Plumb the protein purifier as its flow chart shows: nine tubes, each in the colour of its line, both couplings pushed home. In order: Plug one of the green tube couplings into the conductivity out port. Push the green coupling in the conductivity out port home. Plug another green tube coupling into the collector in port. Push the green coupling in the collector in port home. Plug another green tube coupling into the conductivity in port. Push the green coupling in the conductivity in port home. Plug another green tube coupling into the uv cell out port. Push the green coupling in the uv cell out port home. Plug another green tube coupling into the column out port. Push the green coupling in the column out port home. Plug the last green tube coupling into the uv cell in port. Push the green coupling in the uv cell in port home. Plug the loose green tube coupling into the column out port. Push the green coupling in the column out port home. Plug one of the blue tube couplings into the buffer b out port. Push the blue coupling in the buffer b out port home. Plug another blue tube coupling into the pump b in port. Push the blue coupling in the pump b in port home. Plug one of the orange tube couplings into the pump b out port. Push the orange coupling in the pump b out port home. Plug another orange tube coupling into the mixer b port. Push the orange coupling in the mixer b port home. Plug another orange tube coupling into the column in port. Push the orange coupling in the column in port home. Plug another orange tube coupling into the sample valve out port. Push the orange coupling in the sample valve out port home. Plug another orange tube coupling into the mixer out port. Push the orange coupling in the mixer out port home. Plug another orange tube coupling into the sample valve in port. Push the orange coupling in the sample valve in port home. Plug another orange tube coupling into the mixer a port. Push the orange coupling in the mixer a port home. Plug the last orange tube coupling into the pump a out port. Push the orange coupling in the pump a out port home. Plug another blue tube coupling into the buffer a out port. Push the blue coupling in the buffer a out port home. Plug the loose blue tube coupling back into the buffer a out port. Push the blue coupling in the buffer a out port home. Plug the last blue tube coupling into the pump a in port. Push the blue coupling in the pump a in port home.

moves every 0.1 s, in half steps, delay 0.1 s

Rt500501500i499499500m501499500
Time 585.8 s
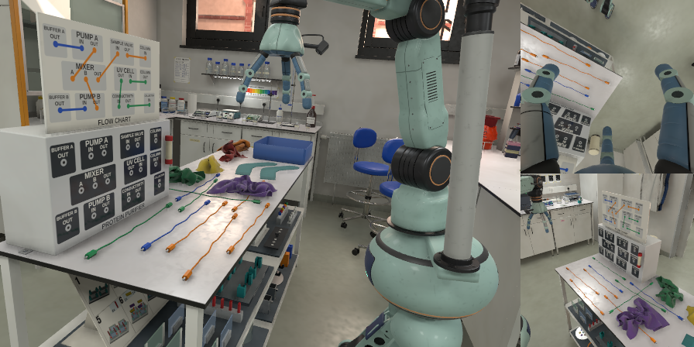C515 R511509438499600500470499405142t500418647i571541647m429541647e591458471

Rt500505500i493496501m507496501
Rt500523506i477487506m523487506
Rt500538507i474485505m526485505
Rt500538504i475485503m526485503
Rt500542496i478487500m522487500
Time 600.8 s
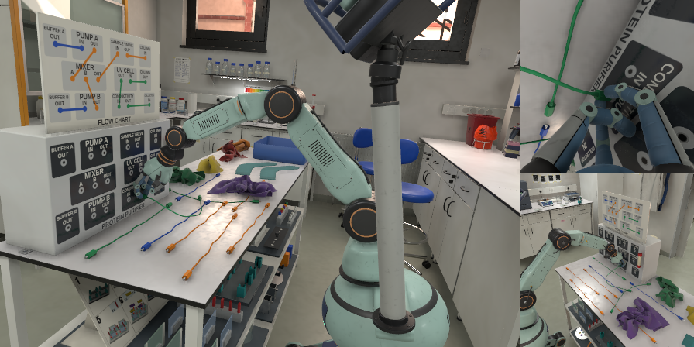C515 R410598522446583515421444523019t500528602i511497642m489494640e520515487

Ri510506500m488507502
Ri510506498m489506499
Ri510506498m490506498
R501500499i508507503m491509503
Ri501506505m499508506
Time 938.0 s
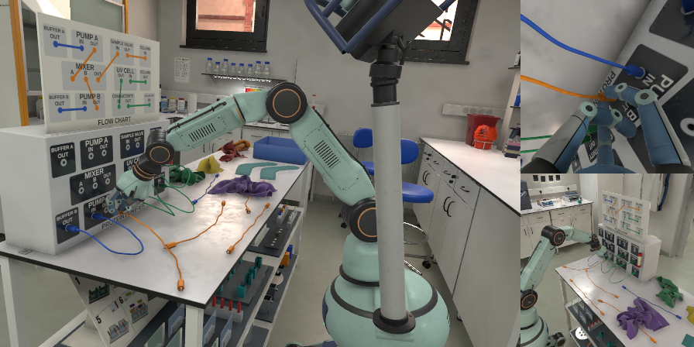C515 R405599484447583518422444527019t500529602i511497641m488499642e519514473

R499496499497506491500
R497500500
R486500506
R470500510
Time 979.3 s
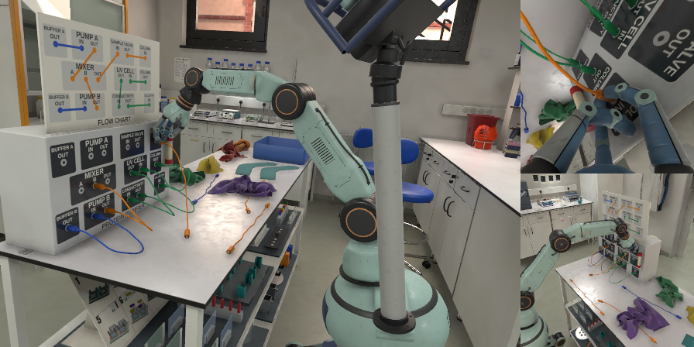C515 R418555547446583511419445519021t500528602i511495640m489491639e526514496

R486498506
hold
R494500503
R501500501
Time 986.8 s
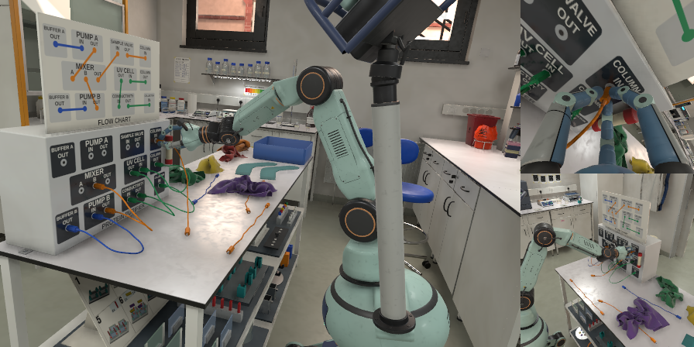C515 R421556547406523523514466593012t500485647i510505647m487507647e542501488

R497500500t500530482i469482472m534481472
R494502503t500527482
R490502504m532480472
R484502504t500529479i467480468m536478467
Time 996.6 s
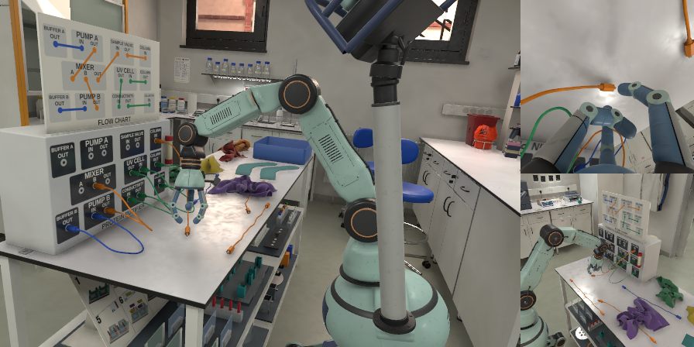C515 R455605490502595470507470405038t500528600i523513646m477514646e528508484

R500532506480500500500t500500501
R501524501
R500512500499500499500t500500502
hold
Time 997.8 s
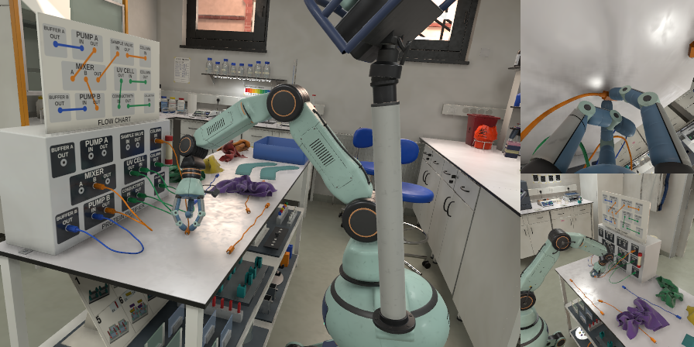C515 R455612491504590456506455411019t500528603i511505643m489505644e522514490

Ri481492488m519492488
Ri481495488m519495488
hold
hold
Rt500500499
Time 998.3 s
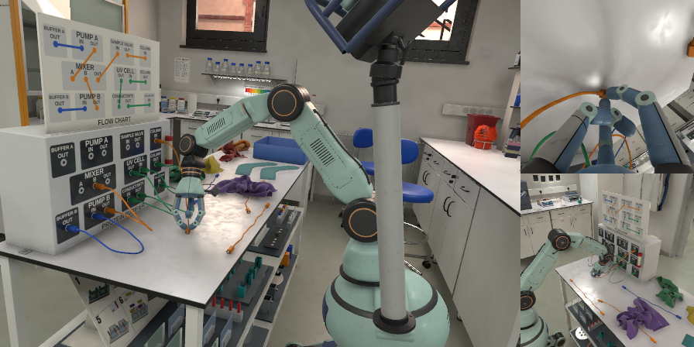C515 R455611491504589455506455411016t500528602i510501643m490501643e522514490

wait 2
R507506501
R516506504500500500500
R524508507497500500500
R531508509494500500500
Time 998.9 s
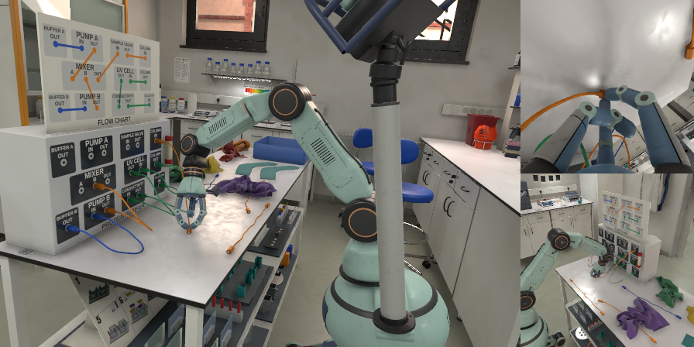C515 R457611492503589455506454411015t500528602i508500641m489502643e524513490

R532508510490502499500
R534508512486502497500
R537510512483502497500
R534508512479502498500
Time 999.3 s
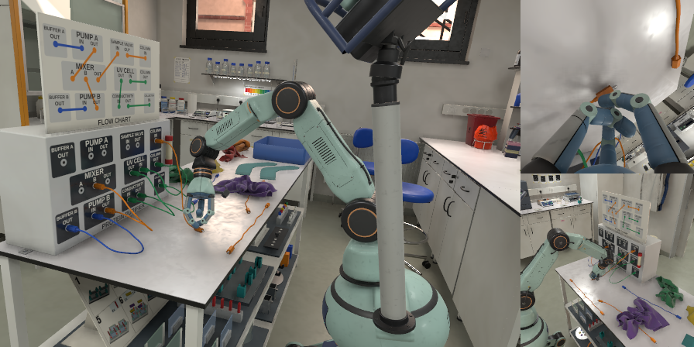C515 R464611494503584446505446416012t500528602i494493630m500505639e526512493

R530506510479504498500
R521504507482504498500
R511502503t500500501
R504502501496500499500
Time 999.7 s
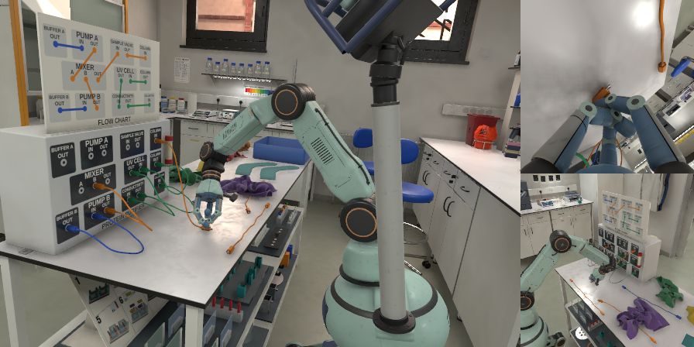C515 R469612495502577436503436423013t500528602i491492628m501504638e526513497

hold
hold
Ri510508511m480507508
Ri519513515m480506507
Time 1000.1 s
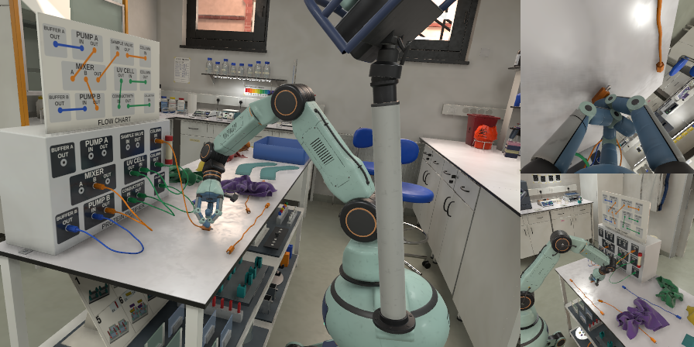C515 R469612496502577436503436423014t500528602i491494629m499506639e526514497

Ri519513515m480506507
Rt500500499i521513512m479505504
Ri522513509m478505503
Ri518510504m491504501
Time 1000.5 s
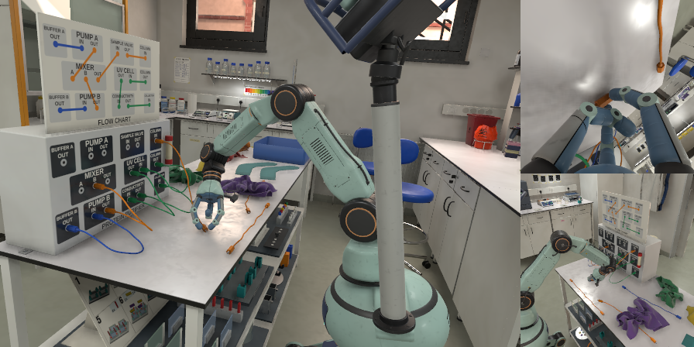C515 R469612495502577436503436423032t500528602i513508645m475513647e526514497

Rt500500501i508504500m504501499
Ri501500498m509499499
Ri498499499m507498499
hold
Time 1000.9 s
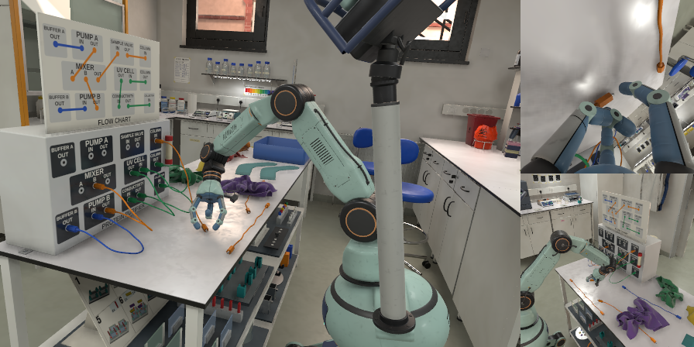C515 R469612495502577436503436423041t500528603i524514647m475514647e526514497

hold
hold
Rm501500500
hold
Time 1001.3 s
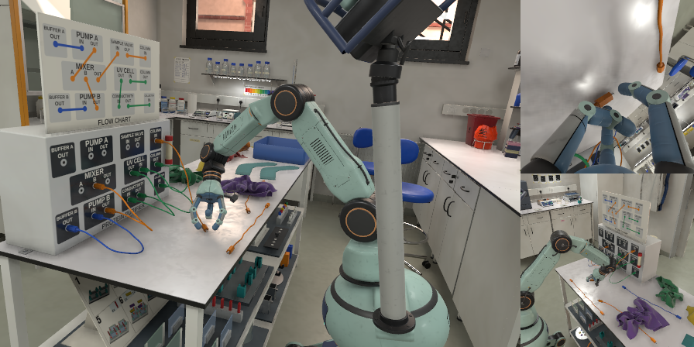C515 R469612495502577436503436423039t500528603i523514647m476513647e526514497

hold
hold
hold
R496502504497490500500
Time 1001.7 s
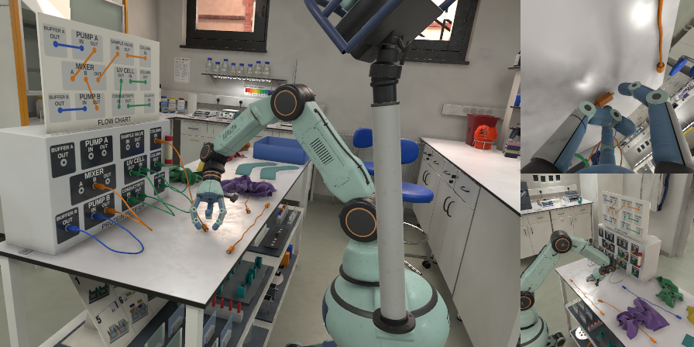C515 R469612495502577436503436423039t500528603i523514647m477514647e526514497

R491502508496478499500
R489504511496474499500
R489504511494476500500
R489502511494476500500
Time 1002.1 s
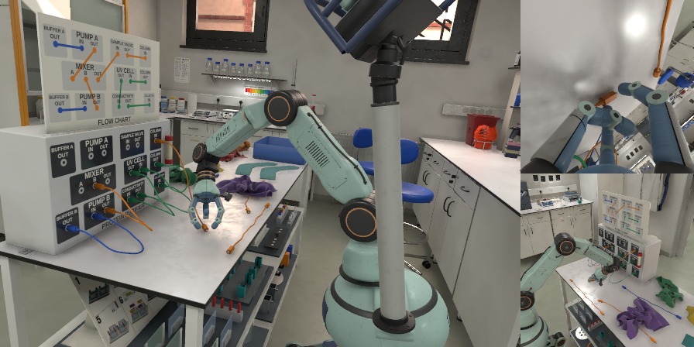C515 R467612498514575435515433427039t500528603i523514647m477514647e520520500

R487504510496478499500
R491506506497486500500
R499508501
hold
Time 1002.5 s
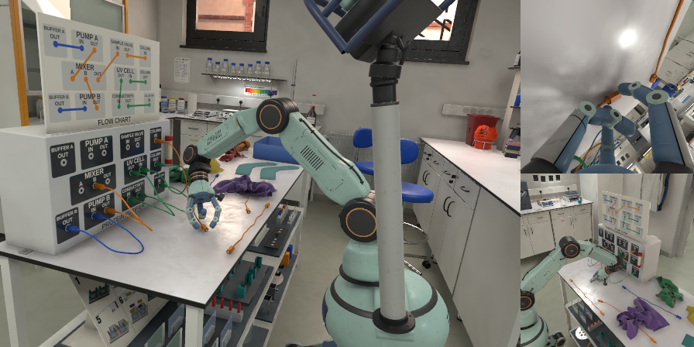C515 R465613499521573435523432431039t500528603i523514647m477514647e517524501

hold
hold
Ri493496500m507496500
Ri483490496m516490496
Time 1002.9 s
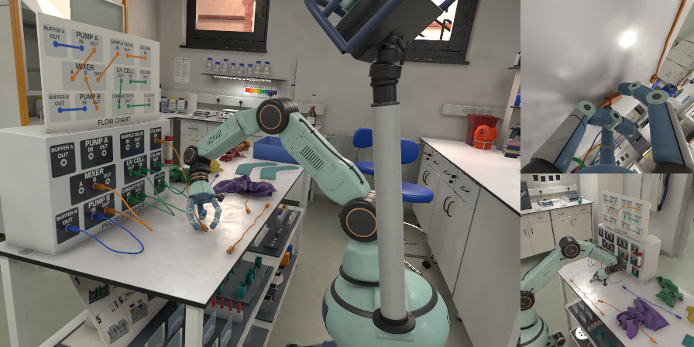C515 R466614499521573435523432431037t500528603i522513647m478513647e516524501

Ri481489493m518489493
Ri481489491m519489491
Ri480489486m520489487
Ri479490486m521490486
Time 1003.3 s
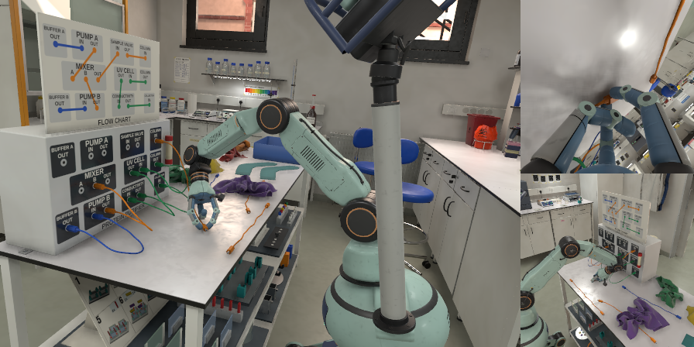C515 R466613499521573435523432431021t500528603i512505645m487505644e517524501

Rm520492487
Ri480493488
Rm520494488
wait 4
R503478494501502499500
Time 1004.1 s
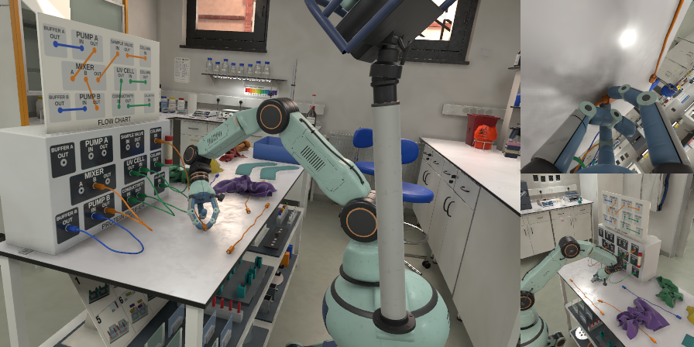C515 R466613499521573435523432431019t500528603i512503644m488503643e517524501

R504450487501508499500
R506422483500526500500
R507408484499542499500
R506410489497550500500
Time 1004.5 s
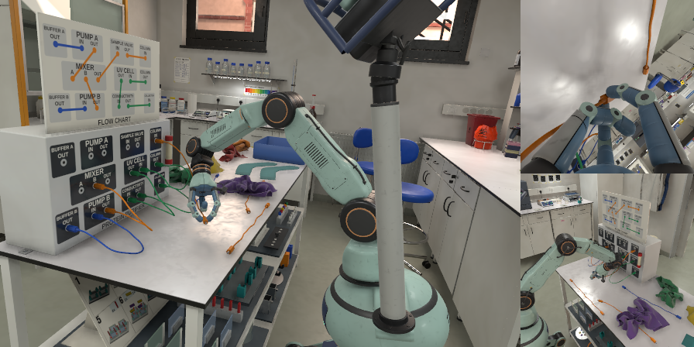C515 R466604496515573434516432429019t500528603i512500643m488500643e522517498

R501420493497550500500
R499426496499550499500
R496430499499552499500
R493438499499550501500
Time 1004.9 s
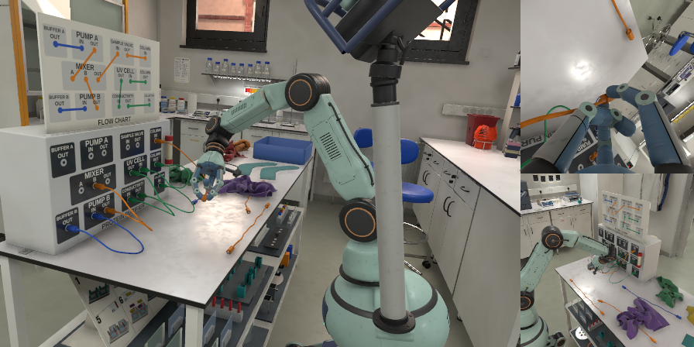C515 R466585494490572432488431429019t500528603i512500643m488500642e537504491

R489440500499550501500
R487442501499550501500
R484444504499550501500
R480446508499550501500
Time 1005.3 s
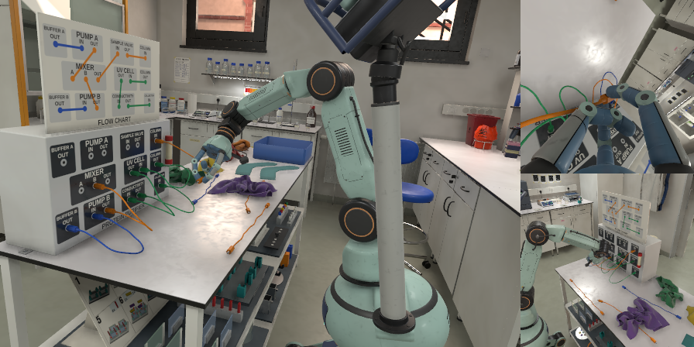C515 R463570495461571442460430441019t500528603i512500643m488499642e553495481

R476450510500550500500
R470454513500550500500
R467458515500550503500
R462464521500552503500
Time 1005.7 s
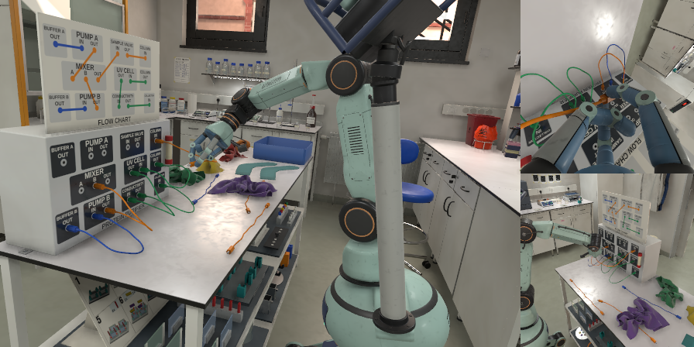C515 R457561497444571457444429457019t500528603i512500643m488499642e560493475

R457470525501552501500
R455478528501550501500
R450482529501550501500
R449488531501550501500
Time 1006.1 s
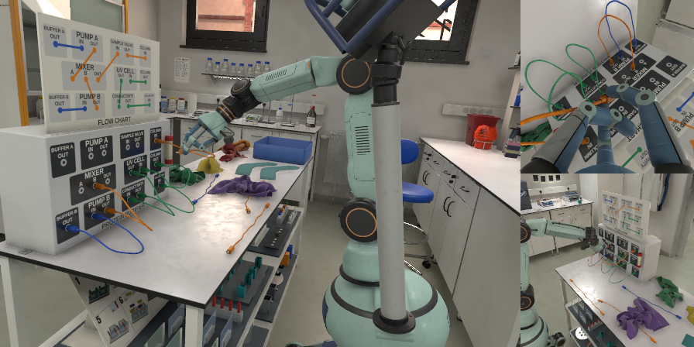C515 R447554504430570484432428485019t500528603i512500643m488499642e564492472

R447492532501546501500
R447496532501542501500
R450500529503538503500
R448504527503534503500
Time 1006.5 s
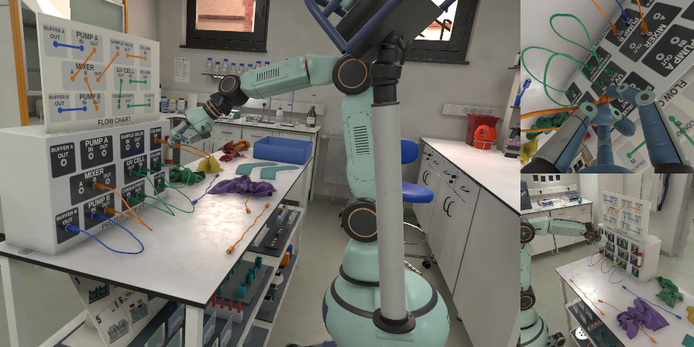C515 R437552511428570505431428506019t500528603i512500643m488499642e560493474

R446508525501530501500
R443514525501526501500
R440516525501522501500
R445516521
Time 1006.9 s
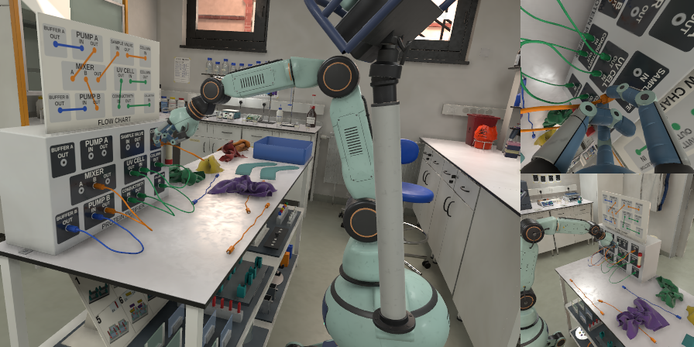C515 R426553517431569522434427521019t500528603i512500643m488499642e550496477

R457514517
R477508508
R493502504
hold
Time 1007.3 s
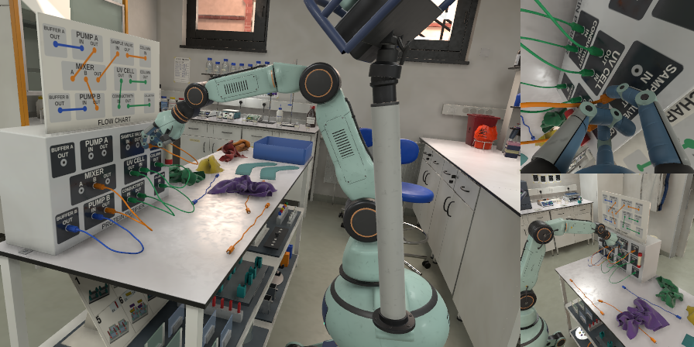C515 R416556520432569525436427524019t500528603i512500643m488499642e541500480

hold
hold
R501502499501496504500
R501502499501492507500
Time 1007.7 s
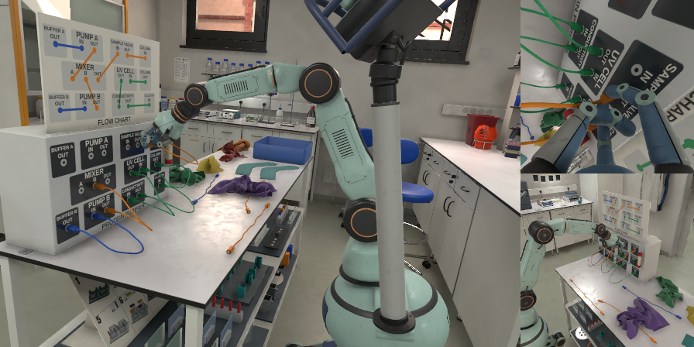C515 R416556521431568525436427523019t500528603i512500643m488499642e541500480

R500502500501490510500
R500502500501490510500
hold
R497500503
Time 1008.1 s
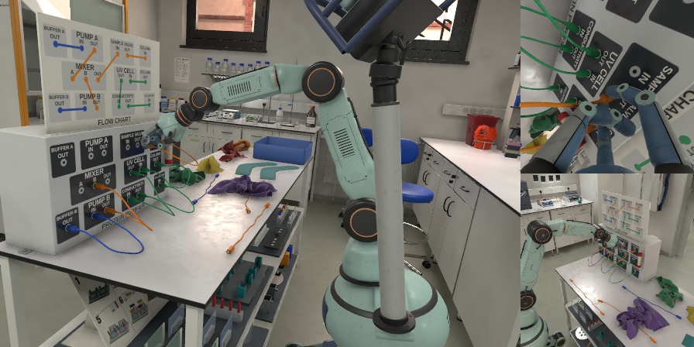C515 R416556520425563521440422518019t500528603i512500643m488499642e543499480

R483500506
R472500508
R472500508
R476498507
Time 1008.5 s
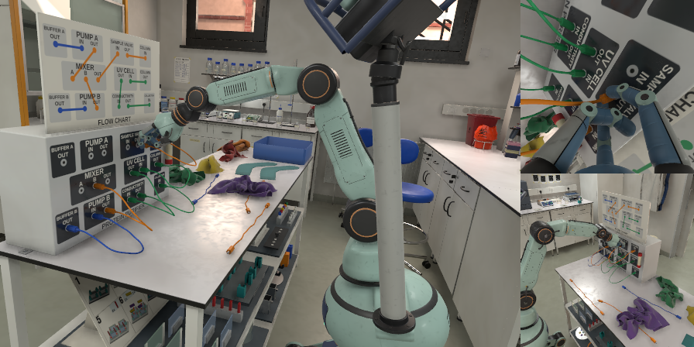C515 R412556522426563521439423518019t500528603i512498643m489496641e539501481

R480498506
R483502506
hold
R493504504
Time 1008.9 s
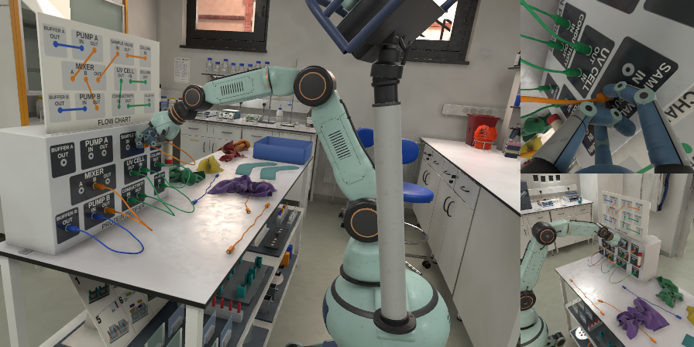C515 R410555522426563521439423518021t500528603i513495641m489492639e538502482

R501504501
R506504500
R506502500
hold
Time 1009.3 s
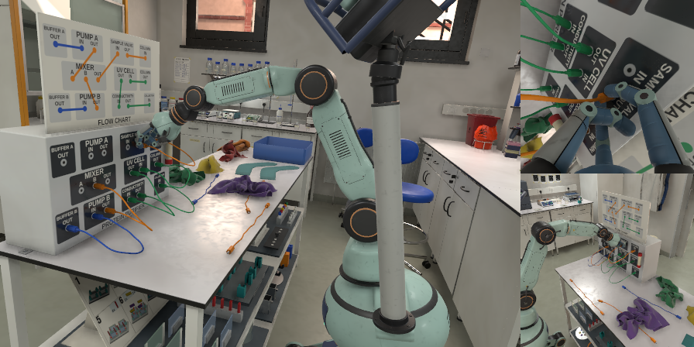C515 R411556522425563521440422518019t500528603i513497642m489494640e539501481

hold
hold
hold
Ri510506499m487507502
Rm490506499
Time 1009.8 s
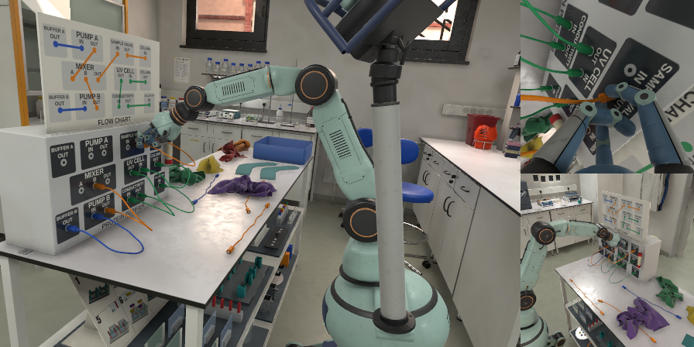C515 R412556522425563521440422518019t500528603i513498643m489495641e539501481

Ri510506498m490506498
Ri508506501m491507502
Ri500505504m498507506
Ri495504505m504505505
